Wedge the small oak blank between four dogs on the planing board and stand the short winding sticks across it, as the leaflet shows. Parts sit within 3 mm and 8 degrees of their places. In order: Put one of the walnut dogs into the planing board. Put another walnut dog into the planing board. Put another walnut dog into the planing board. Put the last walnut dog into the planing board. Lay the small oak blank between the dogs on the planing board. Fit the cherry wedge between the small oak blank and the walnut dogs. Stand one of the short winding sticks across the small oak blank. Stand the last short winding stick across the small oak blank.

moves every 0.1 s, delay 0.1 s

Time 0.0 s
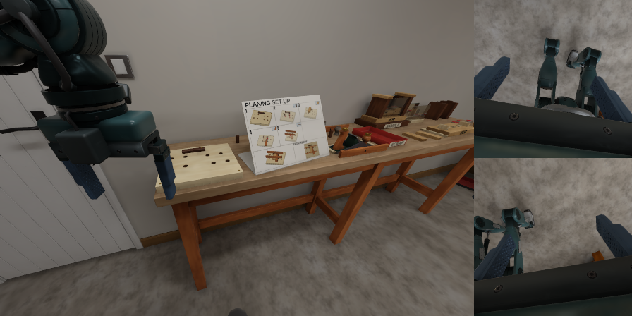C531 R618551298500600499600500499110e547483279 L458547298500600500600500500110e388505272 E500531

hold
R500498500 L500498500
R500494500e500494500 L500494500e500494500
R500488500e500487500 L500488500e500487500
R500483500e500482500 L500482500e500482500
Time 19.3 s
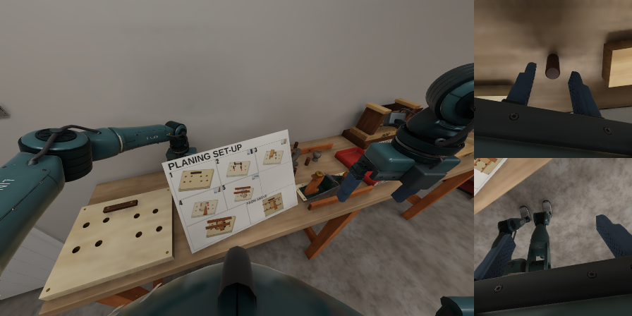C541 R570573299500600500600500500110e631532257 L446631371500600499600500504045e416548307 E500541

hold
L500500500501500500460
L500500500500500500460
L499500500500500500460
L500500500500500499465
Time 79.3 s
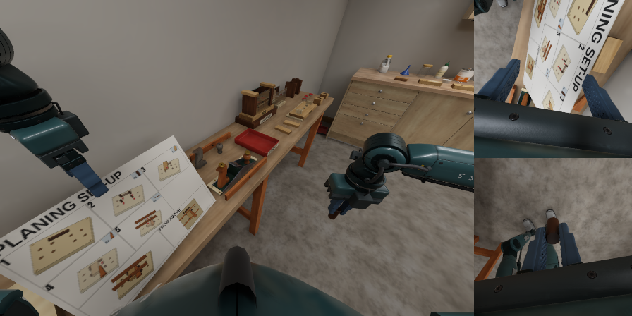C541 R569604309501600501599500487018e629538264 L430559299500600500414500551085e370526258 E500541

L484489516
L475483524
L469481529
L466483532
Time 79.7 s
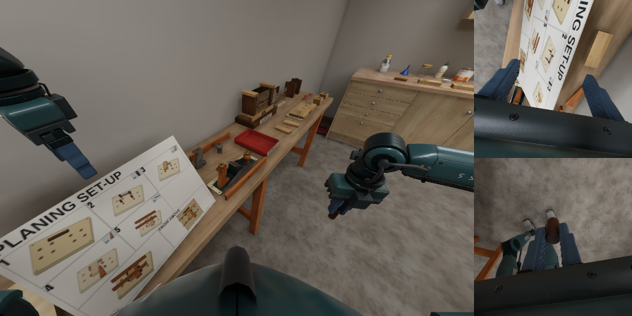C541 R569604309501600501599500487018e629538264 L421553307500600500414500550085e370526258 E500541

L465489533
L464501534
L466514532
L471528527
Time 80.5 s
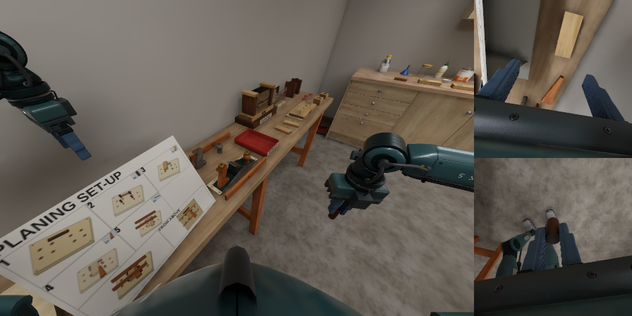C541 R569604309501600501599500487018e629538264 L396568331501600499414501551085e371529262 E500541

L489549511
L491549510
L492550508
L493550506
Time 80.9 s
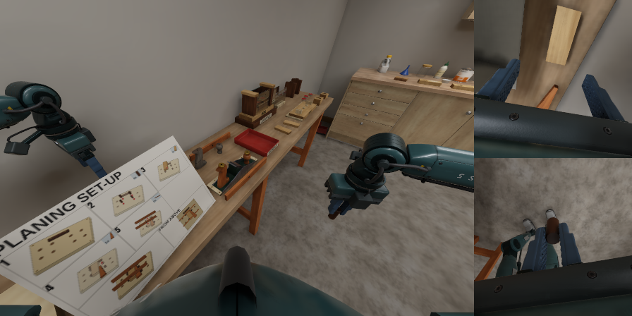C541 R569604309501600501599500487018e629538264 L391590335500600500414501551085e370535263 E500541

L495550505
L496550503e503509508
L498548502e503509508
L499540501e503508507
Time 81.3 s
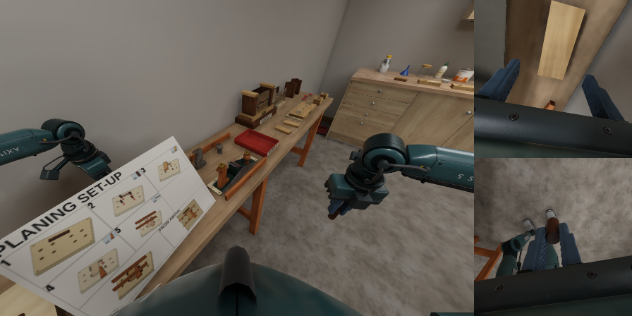C541 R569604309501600501599500487018e629539264 L389613337501600500414501551085e371541265 E500541

L500529500
L501514500
L500505500
hold
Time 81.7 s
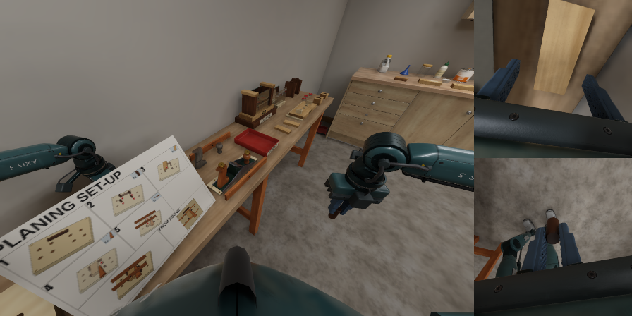C541 R569604309501600501599500487018e629538264 L389623337501600500414501551085e372543268 E500541

hold
L499508502500500501500
L499516504
L499520504
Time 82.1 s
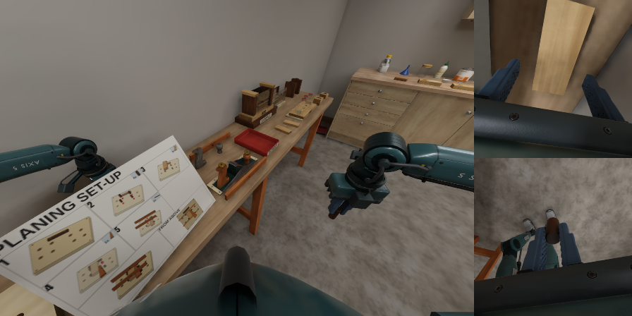C541 R569604310501600501599500487018e629538264 L389625338500600500414500551085e373543269 E500541

L499520503
L499519501
L500515500
L500509500
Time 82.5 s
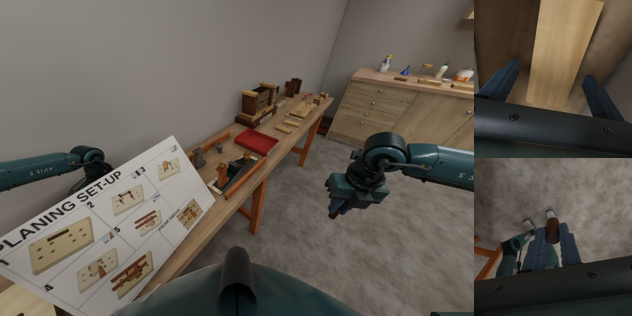C541 R569604309501600501599500487018e629538264 L388634339500600500414500551085e375546272 E500541

hold
hold
L500500500500500500460
L500500500500500500460
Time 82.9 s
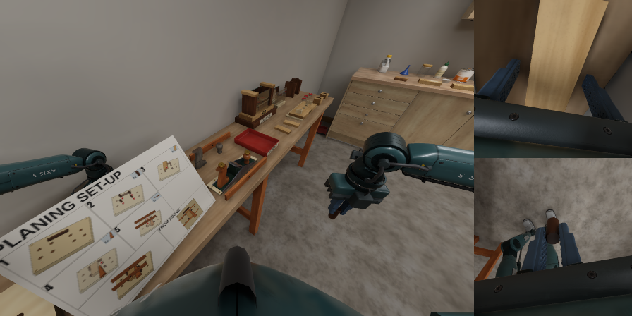C541 R569604309501600501599500487018e629538264 L388635339500600500414500551085e375547273 E500541

L500500500500500500460
L500500500500500500460
L500500500500500500460
L500500500500500500460
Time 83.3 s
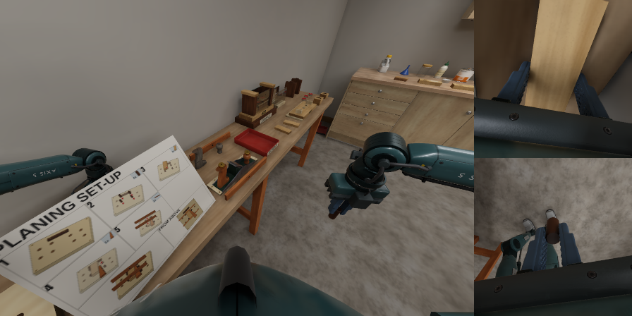C541 R569604309501600501599500487018e629538264 L388635339500600500414500551058e375547273 E500541

L500500500500500500490
L500500500500500500490
L500500500500500500490
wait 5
L500487500
L500473500
L501460499500502500500
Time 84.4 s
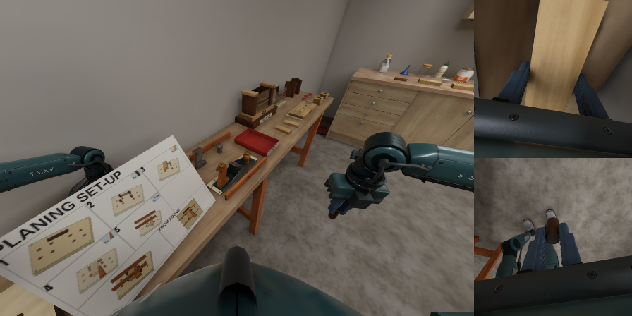C541 R569604309501600501599499487018e629538263 L389631339500600500414500551057e375546272 E500541

L501452498500506500500
L502449495500515500500
L503450492500524500500
L504451491499528500500
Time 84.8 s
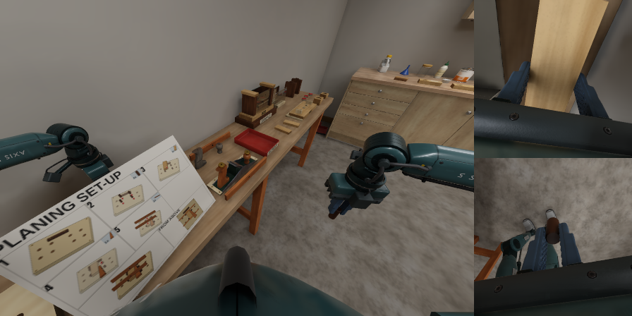C541 R569604309501600501599500487018e629538264 L389611337500600501424499565057e372541266 E500541

L504451491499530500500e497486491
L504452490500531500500
L504452490500531499500
L504452490499532500500
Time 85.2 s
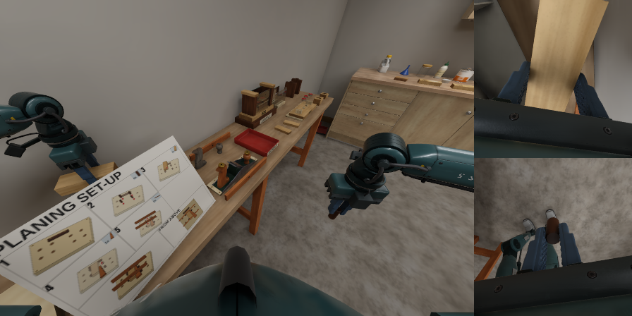C541 R569604309501600501599500487018e629538264 L391590333500600501461499592057e370536261 E500541

L505451490499532500500
L505452490499531500500
L505454489500531500500
L506458486500532500500
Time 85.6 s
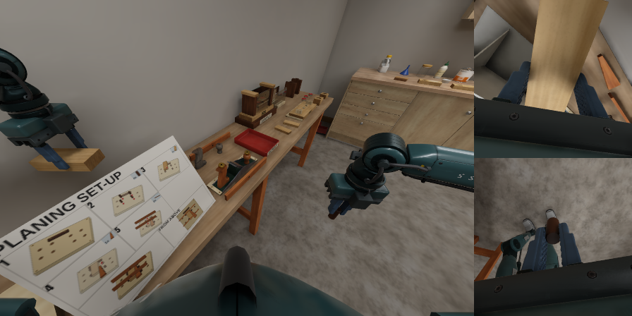C541 R569604309501600501599500487018e629538264 L393568329500600500508500600057e369532259 E500541

L507463483500532500500
L509469479499531500500
L510474476499531500500e498494491
L512480472500532500500e497492485
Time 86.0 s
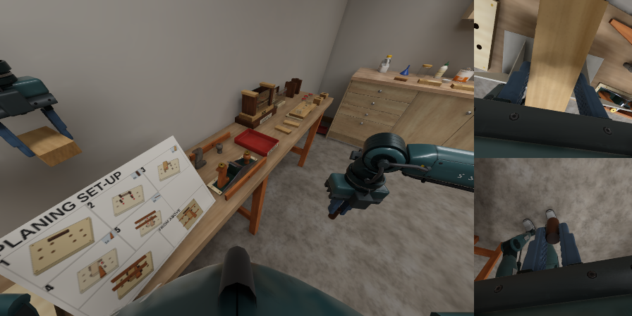C541 R569604309501600501599500487018e629538264 L396553320500600500554500584057e369530258 E500541

L514487468500531500500e496493480
L515493463499531500500e495497477
L516498462499530499500e495500476
L514502467500524499500e497502480
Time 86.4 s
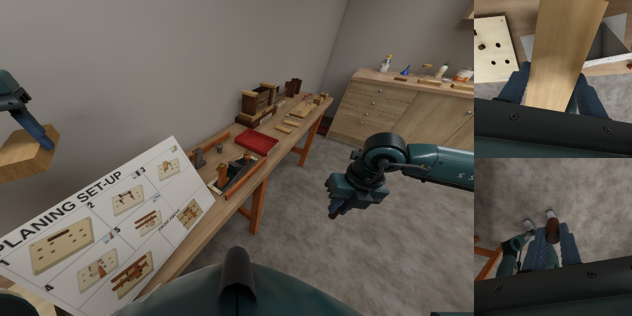C541 R569604309501600501599500487018e629538264 L402548305500600500587500550057e367527249 E500541

L511503475500518500500e497504484
L506502487499509500500e499500492
hold
L500499500500500500500
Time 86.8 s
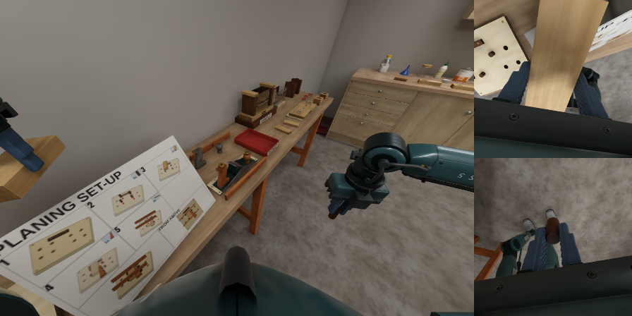C541 R569604309501600501599500487018e629538264 L406549296500600500596500530057e366528242 E500541

L500499500
B500500501
B499501507
B497504519
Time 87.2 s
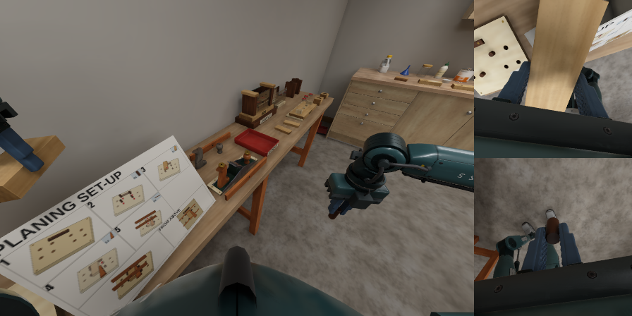C541 R569604309501600501599500487018e629538263 L406549296500600500596500530057e366528243 E500541

B495507533
B493510545
L499500500 B492511555
B490513564
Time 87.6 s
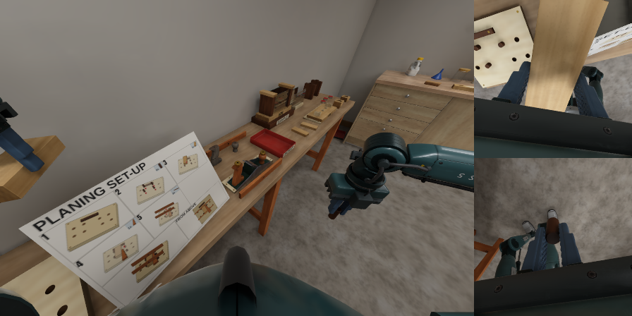C541 R569604309501600501599500487018e630538261 L406549296500600500595500530057e367528245 E500541

B489514570
B488515573
B488515574
B489514572
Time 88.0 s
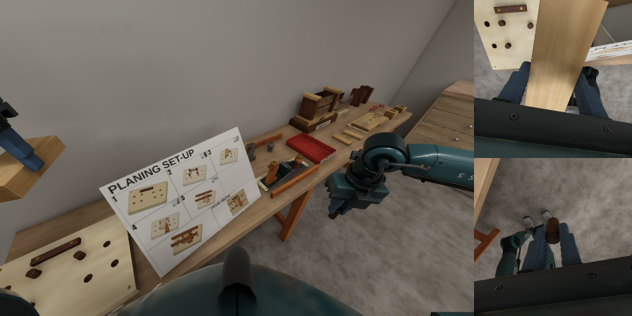C541 R569604309501600500599499487018e631538260 L406549297500600500595500530057e368528247 E500541

B490513566
B491511558
B492510550
B494508539
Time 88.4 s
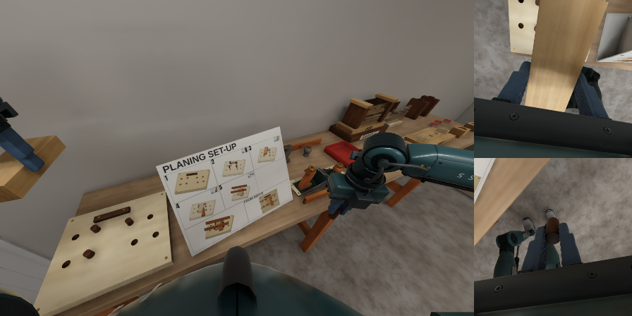C541 R570604309501600501599499487018e630538262 L406549297500600500595500530057e367528245 E500541

B496505527
B498502513
B499503503
B499507499
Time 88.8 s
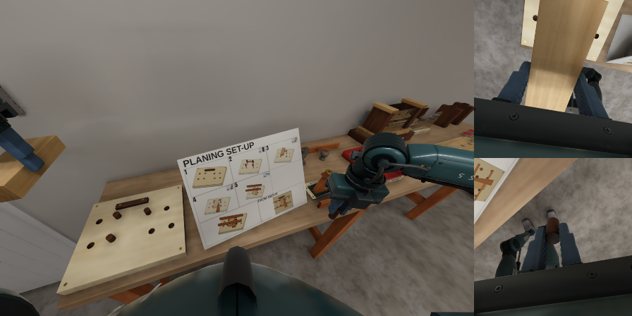C541 R569604309501600501599499487018e629538264 L406549297500600500595500530057e366528242 E500541

B496513499
B494520500
B492526500
B491529500
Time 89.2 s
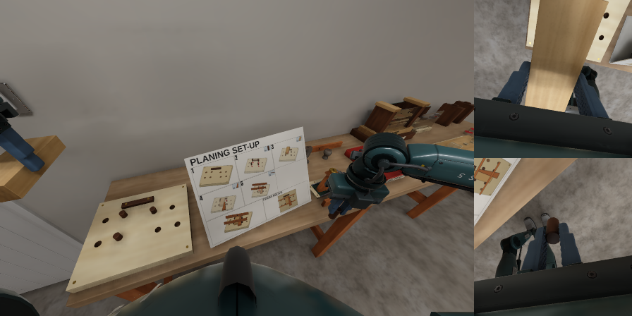C541 R569604309500600501599500487018e630538264 L406549297500600500595500530057e367528243 E500541

B490532500
B490534501
B489534501
B489534500
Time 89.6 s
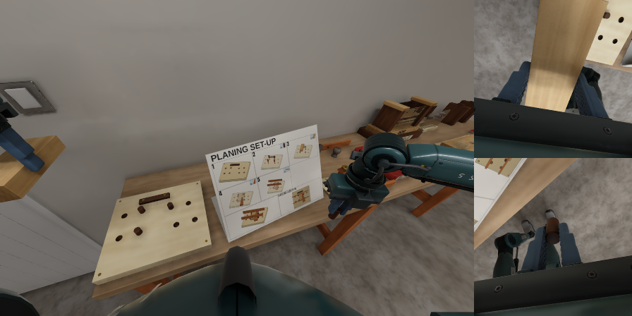C541 R569604309501600501599500487018e631538264 L406549297500600500595500530057e368528243 E500541

B490531500
B492529500
B493524500
B494519500
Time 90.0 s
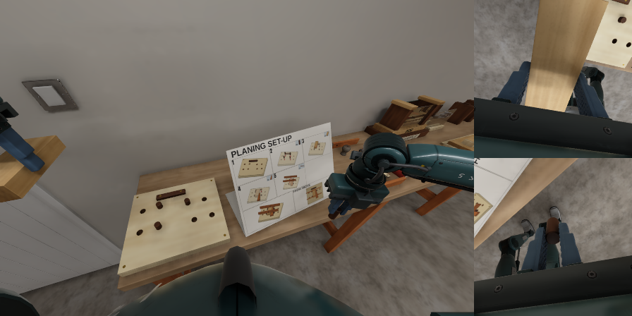C541 R569604309501600501599499487018e630538264 L406549297500600500595500530057e368528243 E500541

B496513500
B498507500
hold
hold
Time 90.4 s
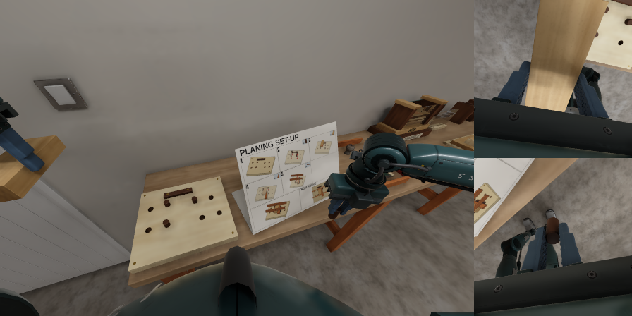C541 R570604309501600501599499487018e629538264 L406549297500600500595500530057e367528242 E500541

hold
hold
hold
R489499498
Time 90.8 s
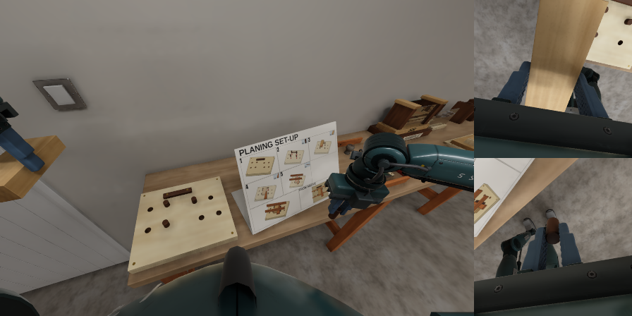C541 R569604309501600501599500487018e629538264 L406549297500600500595500530057e366528242 E500541

R477499496
R465498494
R455497493
R450497491
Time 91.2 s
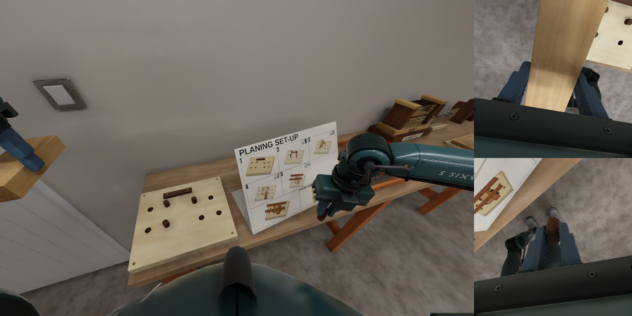C541 R558603308501600501599499487018e625538271 L406549297500600500595500530057e366528242 E500541

R450497491e470494541
R450497491499500501500e465494540
R449497492e460496539
R449498494
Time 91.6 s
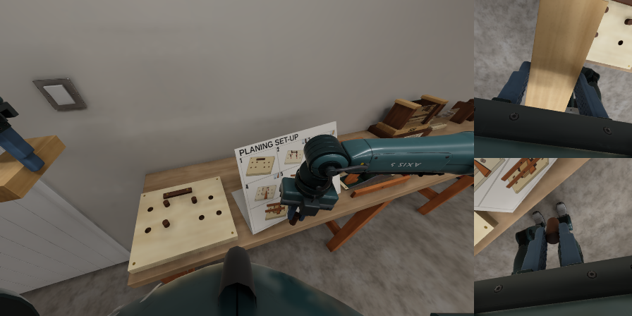C541 R536602303501600500599499487018e612536289 L406549297500600500595500530057e366528242 E500541

R449499496
R449501499
R450503503
R450506507
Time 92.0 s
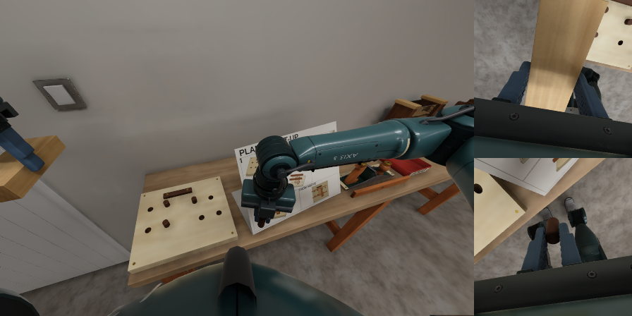C541 R514602302501600500599499487018e591536304 L406549297500600500595500530057e366528242 E500541

R451508511
R453510515
R454512519500501501500e455506507
R456513521
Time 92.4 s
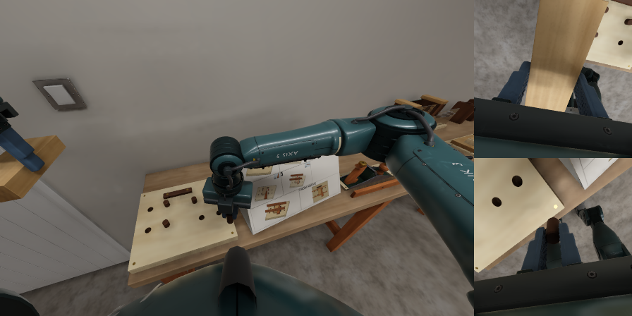C541 R492606307501600500599499486018e569539311 L406549297500600500595500530057e366528242 E500541

R458514523
R460518523
R464522521
R476525514
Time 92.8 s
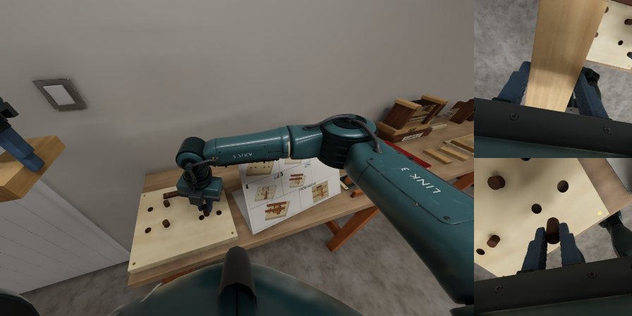C541 R473613316501600499599499486018e549544312 L406549297500600500595500530057e366528242 E500541

R488525508
R497516504
hold
hold
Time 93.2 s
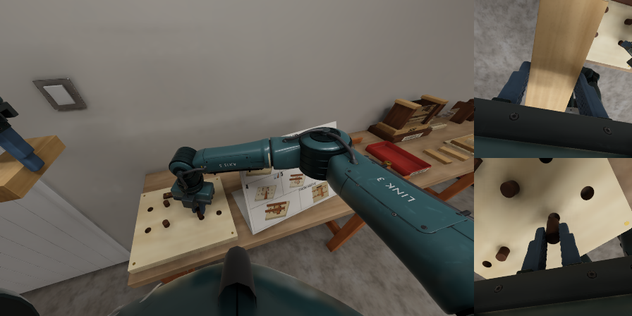C541 R468621319500600500599500486018e541549310 L406549297500600500595500530057e366528242 E500541

hold
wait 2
R501500501
hold
hold
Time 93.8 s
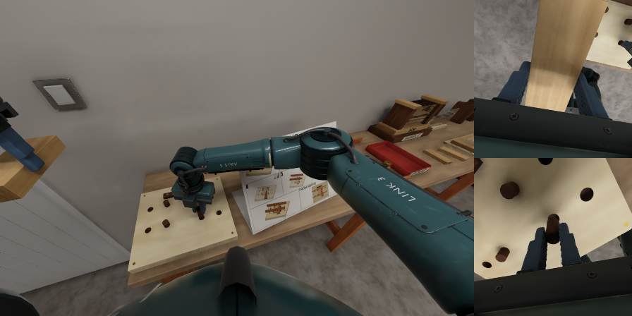C541 R468621319500600500599500486018e541549310 L406549297500600500595500530057e366528242 E500541

hold
R500501500
R501503500
R501505500
R501506500
R500506499
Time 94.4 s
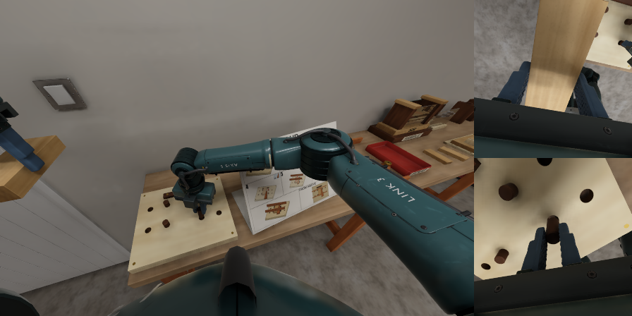C541 R468622320500600500599500486018e541550310 L406549297500600500595500530057e366528242 E500541

R500506499
R500506500
R500506500
R501506500
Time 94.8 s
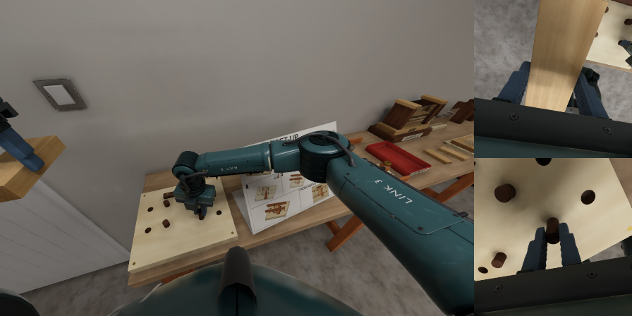C541 R468625319500600500599500486018e541551310 L406549297500600500595500530057e366528242 E500541

R501507501
R501506501
R501506501
R501506501
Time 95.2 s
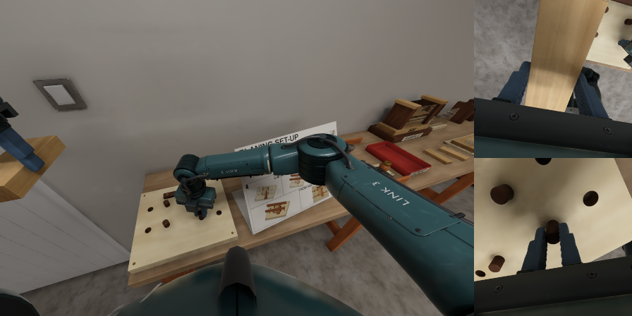C541 R468627319500600500599500486018e541553309 L406549297500600500595500530057e366528242 E500541

R501506501
R501506501
R501506501
hold
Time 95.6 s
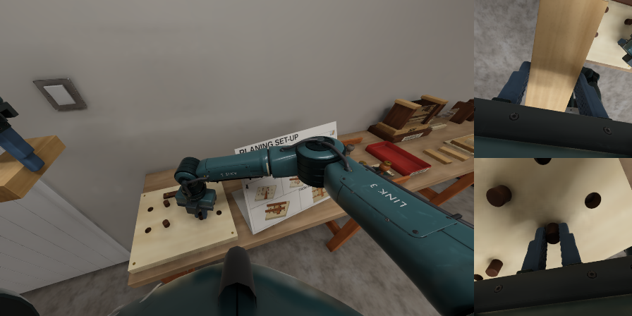C541 R468630319500600500599500486018e541554309 L406549297500600500595500530057e366528242 E500541

hold
R500500500500500500500
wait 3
R500500500500500500518
hold
hold
